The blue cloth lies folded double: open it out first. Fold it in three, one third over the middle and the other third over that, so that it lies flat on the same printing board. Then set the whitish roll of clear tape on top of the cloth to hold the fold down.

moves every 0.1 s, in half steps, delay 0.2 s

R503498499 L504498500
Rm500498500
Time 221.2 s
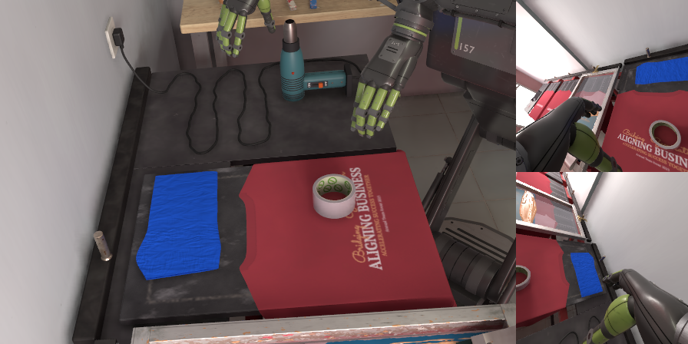C541 R482654531500600499432499426096t515488623i521606624m504606625r487607622l472604602e511644614 L540658466500600500568500573096t515512623i521394624m504394625r487393622l472396602e616605434

Ri498500500m500481499r500489501l500498501
R504496502i496500500m500456485r500458494l502476507 L502498501
Ri495500500m502445462r502436467l506446496
Rm502458456r503449447l507439468
Ri498500500m502482468r502476456l504462454
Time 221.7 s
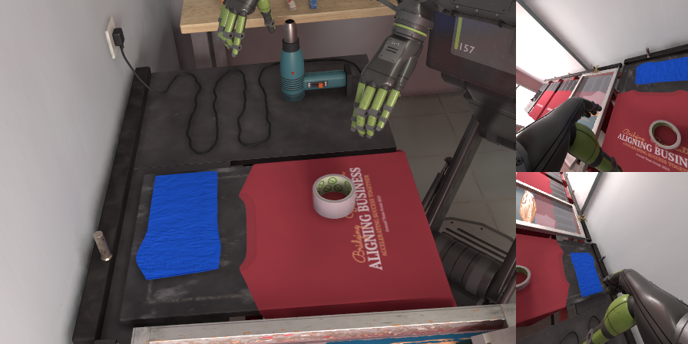C541 R482654531500600499432499426086t515488623i518605624m504573618r487578620l473590608e511644614 L540658466500600500568500573096t515512623i521394624m504394625r487393622l472396602e616605434

Rl502488463
Rm500499494l500500483
Rm500500496r500501495l501500494
Rr500500498 Lm500502500
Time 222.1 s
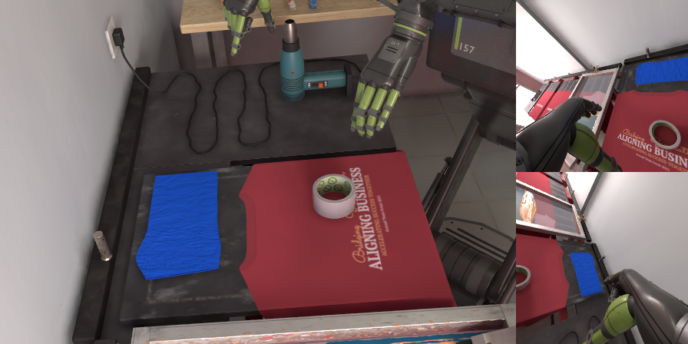C541 R482654531500600499432499426072t515488623i516605624m506544578r490539571l478539563e511644614 L540658467500600500568500573096t515512623i521394624m504394625r487393622l472396602e616605434

Rm500500498r500500498 Li498500500m500519499r500511501l500502501
Rr500500498 Li496500500m500544485r500542494l502524507
Rr500500498 Li495500500m502555462r502564467l506554496
Lm502542456r503552448l507561468
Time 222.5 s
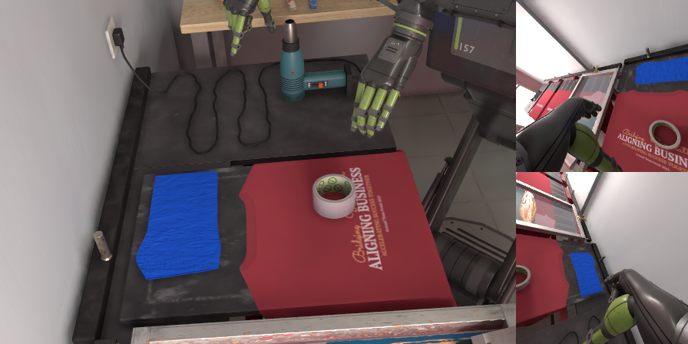C541 R482654531500600499432499426072t515488623i516605624m506544574r490540568l479539560e511644614 L540658467500600500568500573096t515512623i520394624m504406625r487400622l472398603e616606434

Li498500500m502518468r502524456l504538454
Ll502512463
Lm500501494r500500495l500500483
Lm500500496r500499495l501500494
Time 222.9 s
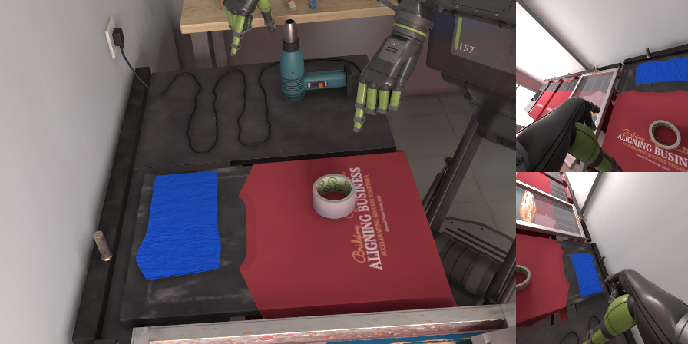C541 R482654531500600499432499426072t515488623i516605624m506544574r490540566l479539559e511644614 L540658467500600500568500573072t515512623i516395624m506456579r490460571l478461565e616605434

R502498496 Lr500499496
R497504492499504497500
R488514483496508494500
R479526473494512489500
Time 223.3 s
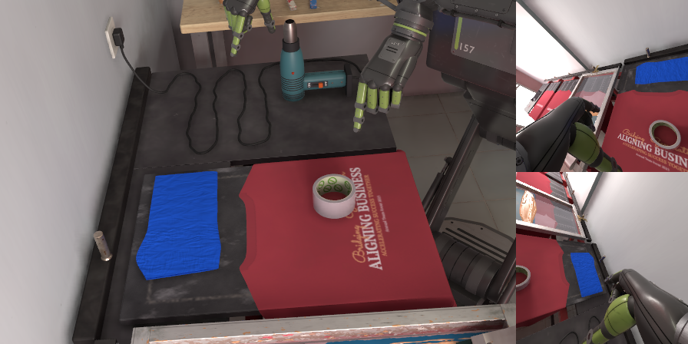C541 R482654530500600499432499427072t515488623i516605624m506544574r490540566l479539559e511644614 L540658467500600500568500573072t515512623i516395624m506456575r490460567l479461560e616605434

R472536461492516483500e479518475
R466550449493520481500e475520464
R462562439495524482500e473524454
R464574430496526480500e471530443
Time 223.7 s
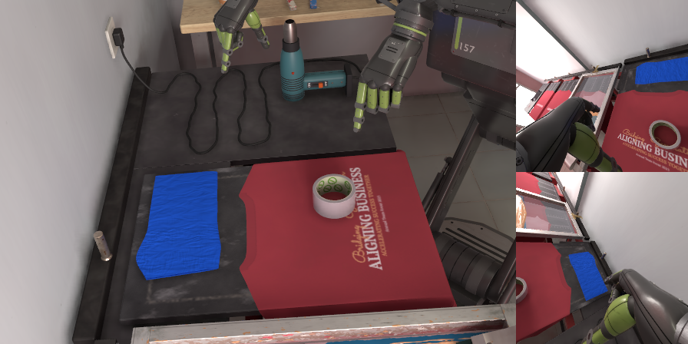C541 R477662523511599494425504434072t515488623i516605624m506544574r490540566l479539559e507647609 L540658467500600500568500573072t515512623i516395624m506456575r490460567l479461559e616605434

R464586424499528482500e471530434
R467598419502530486500e472522428
R471600414504530491500e473518419
R477600417509528495500e478520413
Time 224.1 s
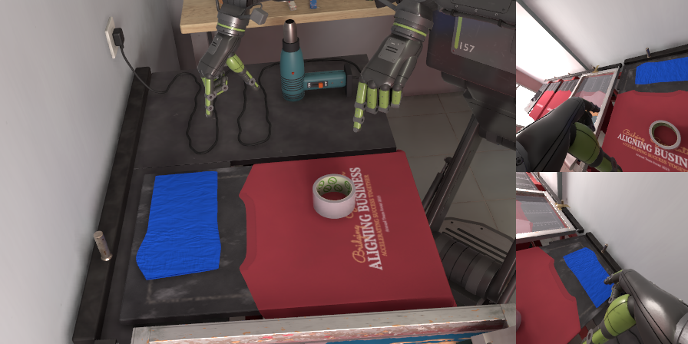C541 R468683504525596489413517453072t515488623i516605624m506544574r490540566l479539559e499654592 L540658466500600500568500573072t515512623i516395624m506456575r490460567l479461559e616606434

R481598421513526501500e483514408
R482592428511524509500e488510411
R482580434510522516500e494504418
R482566443511518518500e497496420
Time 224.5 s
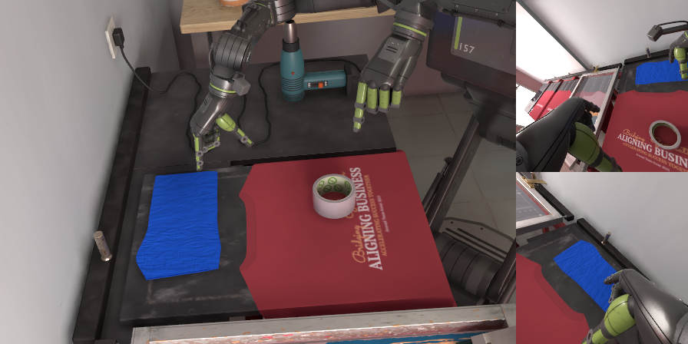C541 R462705487523597492406520472072t515488623i516605624m506544574r490540566l479539559e495657573 L540658466500600500568500573072t515512623i516395624m506456575r490460567l479461559e616605434

R481552451510514522500e501494426
R482536459507512523500e504496429
R483524466505508522500e506496443
R485514471503506521500e507496455
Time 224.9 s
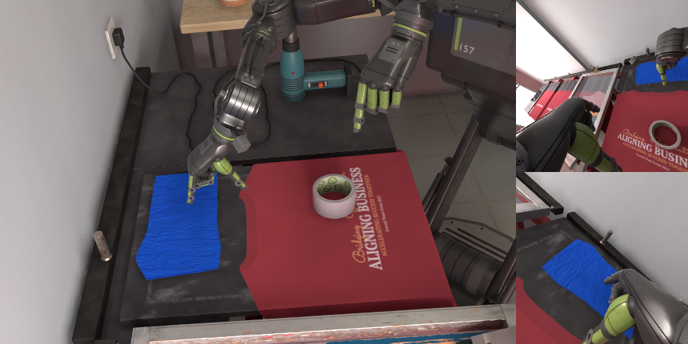C541 R458717477510599497402510483072t515488623i516605624m506544574r490540566l479539559e495657560 L540658466500600500568500573072t515512623i516395624m506456575r490460567l479461559e616605434

R488506479503504517500e507496466
R493500486502502510500e506496478
R498498495500500504500e502500490
Re501500498
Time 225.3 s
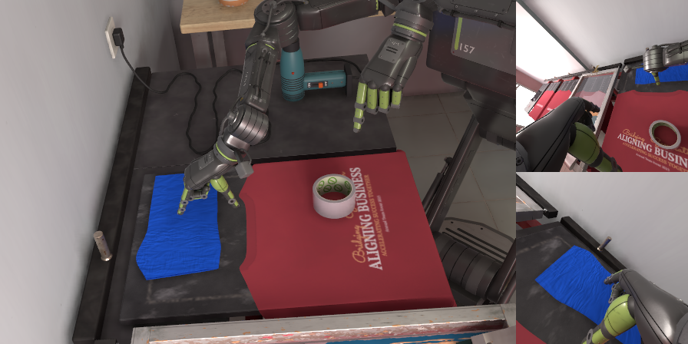C541 R453720471497600500401497488072t515488623i516605624m506544574r490540566l479539559e496656549 L540658466500600500568500573072t515512623i516395624m506456575r490460567l479461559e616605434

hold
hold
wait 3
R506496501
hold
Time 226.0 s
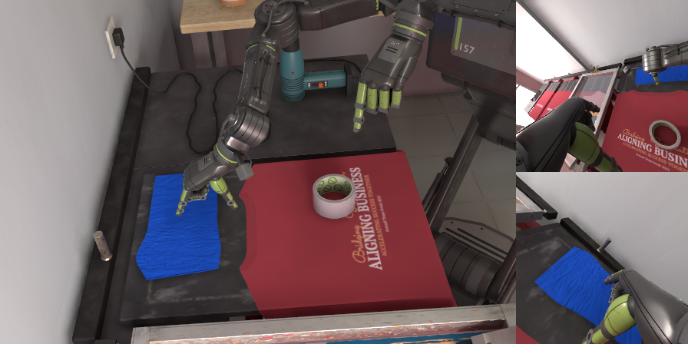C541 R453720470496600499401496488072t515488623i516605624m506544574r490540566l479539559e496655548 L540658467500600500568500573072t515512623i516395624m506456575r490460567l479461559e616605434

hold
R502496501
hold
Rt500505501i500495501 L502502501t500495501i500505501
Rt500512501i500489501 L490524507500508500500t500488501i500511501
Rt500513501i500487501 L477548511500516500500t500487501i500513501
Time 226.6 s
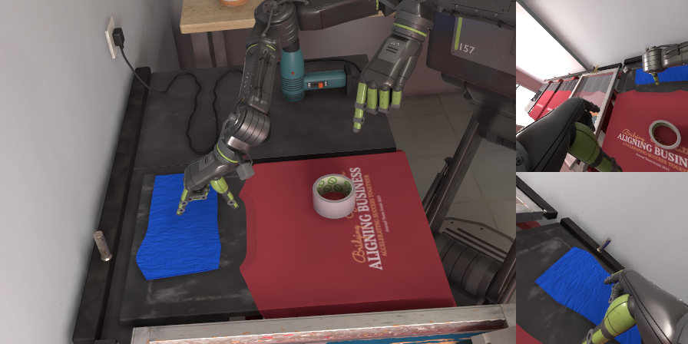C541 R454720471496600499401496488070t515489623i516604624m506544574r490540566l479539559e496655549 L540658467500600500568500573070t515511623i516396624m506456575r490460567l479461559e616605434

Rt500513500i500487500 L469562514499518502500t500487500i500513500
Rt500512500i500487500 L466568517499520502500t500488500i500513500
Rt500513500i500488500 L465572519500522500500t500487500i500513500
Rt500513500i500488500m500500499r500501499l500500499 L465572519500522500500t500487500i500513500
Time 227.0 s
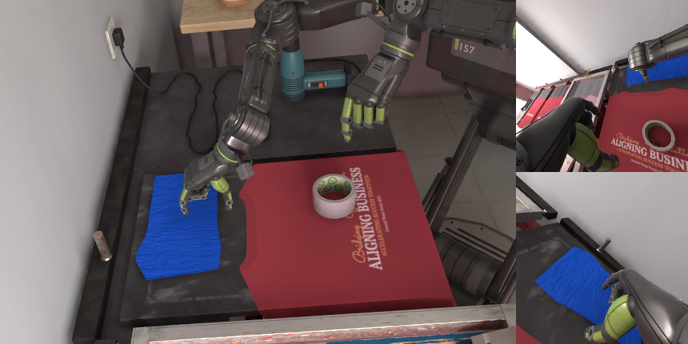C541 R453720471496600499401496488045t515505624i516587625m506544574r490540566l479539559e496655549 L533672470500600500577500563045t515495624i516413625m506456575r490460567l479461559e609613434

Rt500504500i500497500m501500500r500501500l500501500 L465572519501522503500t500488500i500510500
Rt500510499i500489499m500500499r500500499 L465574519501522503500i500505500
Rt500499500i500502500m500500501r500500501l500500501 L466572517499522502500t500499500i500503500
L465570519500522500500t500498500i499502500
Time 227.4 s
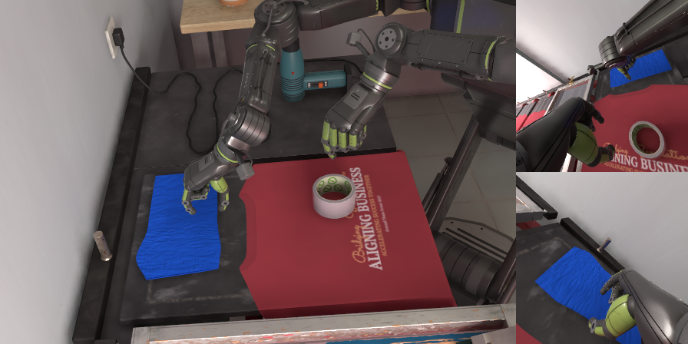C541 R454720471496600499401496488029t515516624i516577625m506544574r490540566l479539559e496655549 L524688474500600500587500549024t515480624i516426625m506456575r490460567l479461559e602624435

L467566518500520500500t500495499i500507499m500500499r500500499
L473560516501518503500t500498500i500501500e478554510
L479548512501516503500t500492499i500508499m500500499r500500498l500500499e485562504
L485536509499510502500t500502501i500497501m500500501r500501500l500499500e490562502
